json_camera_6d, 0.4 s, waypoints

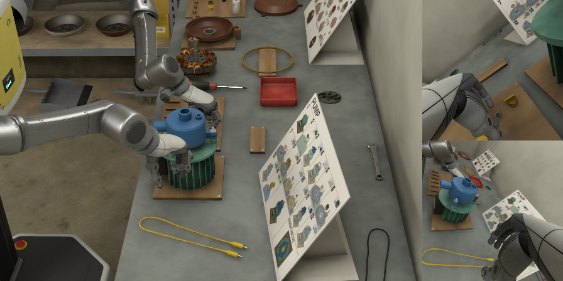R -97 84 1614, 5 81 59, 75 -42 52, 44, tips 14 21 134, 25 80 135, 6 81 135, -11 43 71. L -22 -36 2122, 4 80 59, -100 3 3, 10, tips 17 -32 122, 18 -69 124, 7 -47 80, -11 -44 71. Base. Camera 1246, -4 -81 -59
{"right": {"position": [-0.097, 0.084, 1.614], "rotation": [-0.664, -0.415, 0.622, 0.746, -0.420, 0.517], "gripper": 0.044, "thumb": [0.014, 0.021, 0.134], "index": [0.025, 0.080, 0.135], "middle": [0.006, 0.081, 0.135], "ring": [-0.011, 0.043, 0.071]}, "left": {"position": [-0.022, -0.036, 2.122], "rotation": [-0.004, 0.595, -0.804, -0.999, 0.028, 0.026], "gripper": 0.010, "thumb": [0.017, -0.032, 0.122], "index": [0.018, -0.069, 0.124], "middle": [0.007, -0.047, 0.080], "ring": [-0.011, -0.044, 0.071]}, "base": [0.000, 0.000, 0.000]}

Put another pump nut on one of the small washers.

{"right": {"position": [-0.097, 0.083, 1.614], "rotation": [-0.664, -0.415, 0.622, 0.746, -0.420, 0.517], "gripper": 0.044, "thumb": [0.014, 0.021, 0.134], "index": [0.025, 0.080, 0.135], "middle": [0.006, 0.081, 0.135], "ring": [-0.011, 0.043, 0.071]}, "left": {"position": [-0.021, -0.025, 2.130], "rotation": [-0.004, 0.596, -0.803, -0.999, 0.034, 0.030], "gripper": 0.009, "thumb": [0.017, -0.033, 0.122], "index": [0.018, -0.069, 0.124], "middle": [0.007, -0.047, 0.080], "ring": [-0.011, -0.044, 0.071]}, "base": [0.000, 0.000, 0.000]}
